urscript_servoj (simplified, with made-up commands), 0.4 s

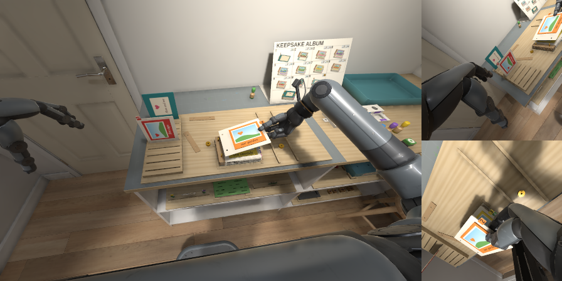R joints 9 63 -3 111 98 -90 116, 493 -259 128, -3 95 -31, 3 -31 -95, 0, tips 17 39 123, 24 55 124, 6 54 124, -14 43 56. L joints 67 146 -64 136 -48 46 164, 372 294 307, 0 1 -100, -94 34 0, 96, tips 17 13 122, 29 -106 123, 6 -107 125, -18 -107 121. Torso joints 676. Base. Head -8 52. Camera 125 -11 574, 61 -9 -79, -14 -99 0
right: servoj([0.1647, 1.0923, -0.0608, 1.9434, 1.7182, -1.5665, 2.0175])
right: rq_move(255)
right: set_thumb([0.017, 0.039, 0.123])
right: set_index([0.024, 0.055, 0.124])
right: set_middle([0.006, 0.054, 0.124])
right: set_ring([-0.014, 0.043, 0.056])
left: servoj([1.1669, 2.5432, -1.1224, 2.3803, -0.8450, 0.8008, 2.8569])
left: rq_move(0)
left: set_thumb([0.017, 0.013, 0.122])
left: set_index([0.029, -0.106, 0.123])
left: set_middle([0.006, -0.107, 0.125])
left: set_ring([-0.018, -0.107, 0.121])
set_torso([0.676])
set_base([0.000, 0.000, 0.0000])
set_head([-0.1386, 0.9060])

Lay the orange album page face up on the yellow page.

right: servoj([0.1321, 1.0855, -0.0457, 1.9331, 1.7325, -1.5545, 2.0263])
right: set_thumb([0.021, 0.063, 0.112])
right: set_index([0.023, 0.041, 0.118])
right: set_middle([0.006, 0.043, 0.117])
right: set_ring([-0.013, 0.043, 0.056])
left: servoj([1.1666, 2.5437, -1.1215, 2.3809, -0.8456, 0.8006, 2.8577])
set_base([0.000, 0.000, -0.0002])
